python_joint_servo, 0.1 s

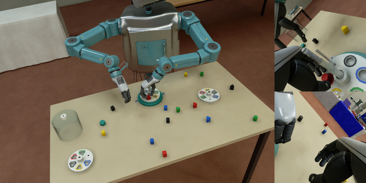R joints 101 51 -97 115 59 -57 48, 535 -165 97, 1 -3 -100, 90 44 -1, 29, tips 15 25 124, 24 70 125, 6 69 125. L joints 85 24 -85 101 72 -55 5, 476 -33 59, 1 0 -100, -30 95 0, 20, tips 15 -29 124, 23 -64 125, 7 -64 125. Torso joints 235. Base. Camera 1497 9 941, -77 -8 -64, -2 99 -10
right.servo_j([1.755, 0.883, -1.694, 2.005, 1.031, -1.000, 0.832])
right.gripper.move(0.029)
right.move_thumb(0.015, 0.025, 0.124)
right.move_index(0.024, 0.070, 0.125)
right.move_middle(0.006, 0.069, 0.125)
left.servo_j([1.478, 0.413, -1.477, 1.764, 1.252, -0.951, 0.091])
left.gripper.move(0.020)
left.move_thumb(0.015, -0.029, 0.124)
left.move_index(0.023, -0.064, 0.125)
left.move_middle(0.007, -0.064, 0.125)
torso.move(0.235)
base.move(0.000, 0.000, 0.000)

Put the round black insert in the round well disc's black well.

right.servo_j([1.734, 0.715, -1.694, 1.868, 1.029, -0.965, 0.767])
right.gripper.move(0.019)
right.move_thumb(0.016, 0.030, 0.123)
right.move_index(0.023, 0.068, 0.125)
right.move_middle(0.006, 0.067, 0.124)
left.servo_j([1.531, 0.473, -1.463, 1.822, 1.257, -0.982, 0.183])
left.gripper.move(0.029)
left.move_thumb(0.015, -0.024, 0.124)
left.move_index(0.024, -0.069, 0.125)
left.move_middle(0.007, -0.069, 0.125)
